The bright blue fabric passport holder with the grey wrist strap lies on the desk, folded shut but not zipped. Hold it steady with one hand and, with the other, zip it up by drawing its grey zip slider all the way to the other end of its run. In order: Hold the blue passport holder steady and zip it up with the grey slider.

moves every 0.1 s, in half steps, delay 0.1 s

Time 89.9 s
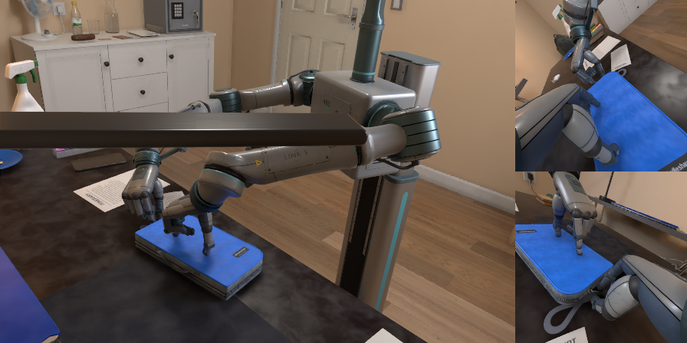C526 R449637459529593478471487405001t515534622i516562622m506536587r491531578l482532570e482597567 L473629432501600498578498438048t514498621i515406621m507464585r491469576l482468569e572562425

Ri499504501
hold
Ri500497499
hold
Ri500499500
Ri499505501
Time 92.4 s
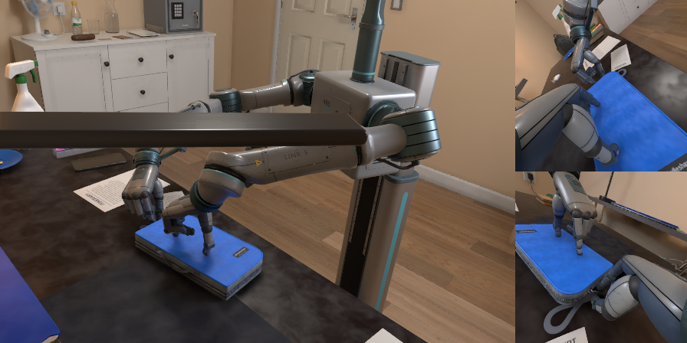C526 R449637459529593478471487405000t515534622i516561622m506536587r491531578l482532570e482597567 L473629432501600498578498438048t514498621i515406621m507464585r491469576l482468569e572562425

Ri499505501
Ri499504501
Ri500497499
hold
Ri500499500
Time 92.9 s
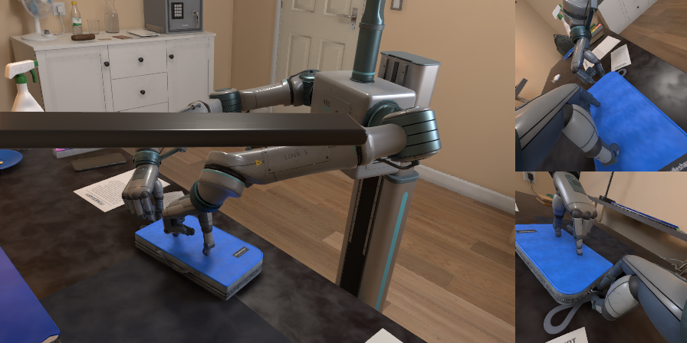C526 R449637459529593478471487405000t515534622i516562622m506536587r491531578l482532570e482597567 L473629432501600498578498438048t514498621i515406621m507464585r491469576l482468569e572562425

Ri499505501
Ri499504501
Ri500497499
hold
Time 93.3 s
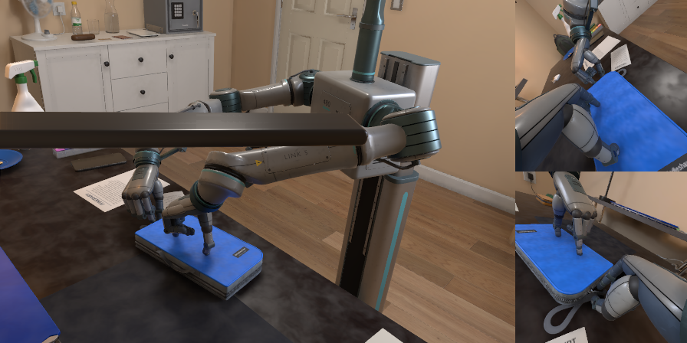C526 R449637459529593478471487405001t515534622i516563622m506536587r491531578l482532570e482597567 L473629432501600498578498438049t514498621i515406621m507464585r491469576l482468569e572562425

Ri500499500
Ri499504501
hold
Ri500497499
hold
Ri500499500
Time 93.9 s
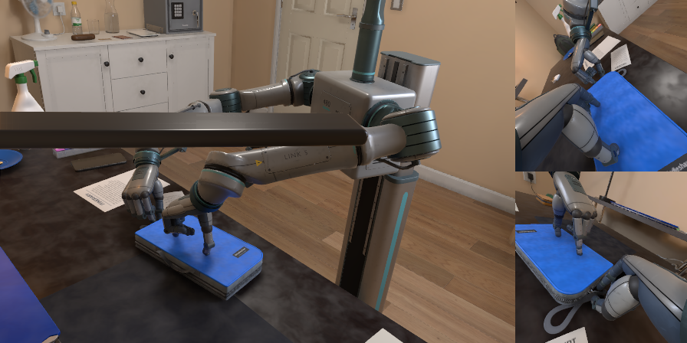C526 R449637459529593478471487405000t515534622i516561622m506536587r491531578l482532570e482597567 L473629432501600498578498438049t514498621i515406621m507464585r491469576l482468569e572562425

Ri499505501
Ri499504501
Ri500497499
hold
Ri500499500
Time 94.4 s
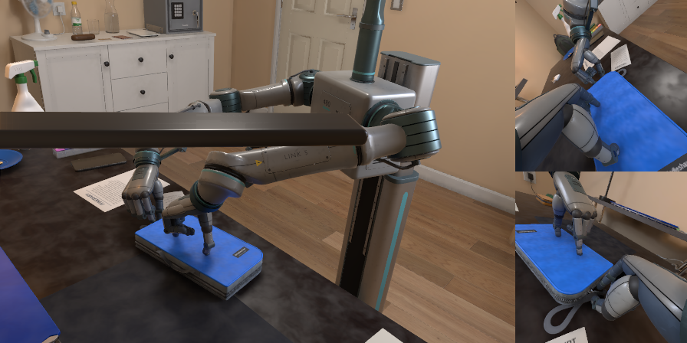C526 R449637459529593478471487405000t515534622i516562622m506536587r491531578l482532570e482597567 L473629432501600498578498438049t514498621i515406621m507464585r491469576l482468569e572562425

Ri499505501
Ri499504501
Ri500497499
hold
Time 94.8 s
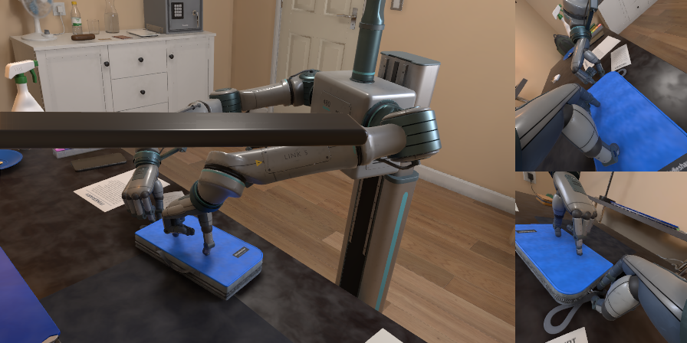C526 R449637459529593478471487405001t515534622i516563622m506536587r491531578l482532570e482597567 L473629432501600498578498438049t514498621i515406621m507464585r491469576l482468569e572562425

Ri500499500
Ri499505501
Ri499504501
Ri500497499
hold
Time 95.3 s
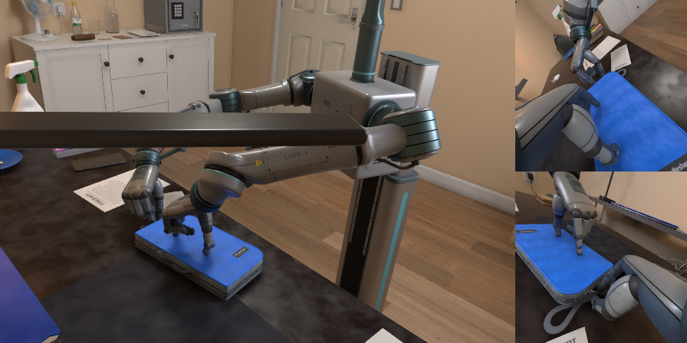C526 R449637459529593478471487405001t515534622i516563622m506536587r491531578l482532570e482597567 L473629432501600498578498438049t514498621i515406621m507464585r491469576l482468569e572562425

Ri500499500
Ri499504501
hold
Ri500497499
hold
Ri500499500
